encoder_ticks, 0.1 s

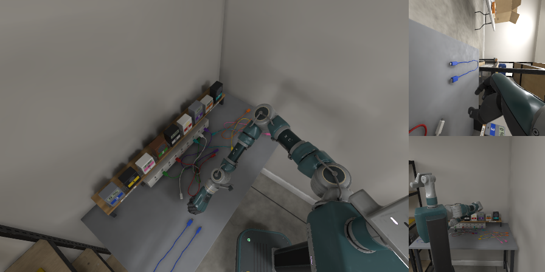R joints 76 59 -115 108 -8 -8 24, 528 -129 109, 70 2 -71, -1 100 2, 19, tips 15 23 124, 15 71 125, 7 43 74, -10 40 66, -22 39 59. Torso joints 811. Base. Camera 429 125 1119, 7 -55 -83, -99 -14 0
2908,2723,736,3280,1952,1960,2318,19,15,23,124,15,71,125,7,43,74,-10,40,66,-22,39,59,811,0,0,2048

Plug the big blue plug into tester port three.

2909,2722,736,3279,1952,1960,2318,19,15,23,124,15,71,125,6,43,73,-10,40,65,-21,39,59,811,-31,-18,2116
